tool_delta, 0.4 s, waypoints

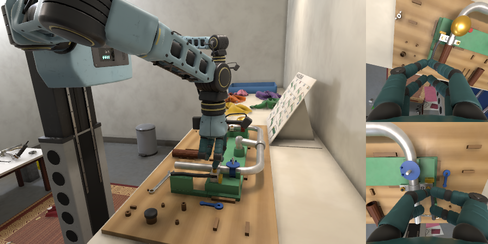R 67 264 544, 0 100 0, -31 0 -95, 0, tips 1 2 131, 19 13 106, -19 12 105, -19 -13 105. L 158 159 1043, 0 100 0, -5 0 -100, 0, tips 19 8 131, 19 -6 130, -19 -6 130, -19 7 130. Base. Camera 364, -2 26 96, 100 6 0

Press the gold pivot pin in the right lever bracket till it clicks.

R496502495500499500500t500494503i500500500m500500500r500500501 L501501500500500500501t500498499i500503499m500504499r500496499 B500500500
